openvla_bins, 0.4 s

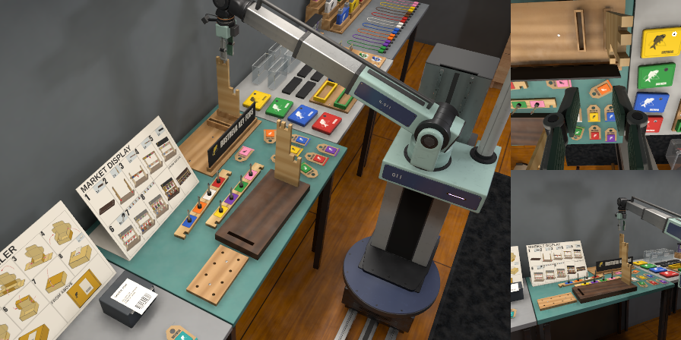R -109 -448 1942, 0 73 68, 49 -59 64, 34. Base. Camera 2148, 0 -73 -68

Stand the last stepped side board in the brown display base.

119 124 154 128 128 128 91 128 128 128
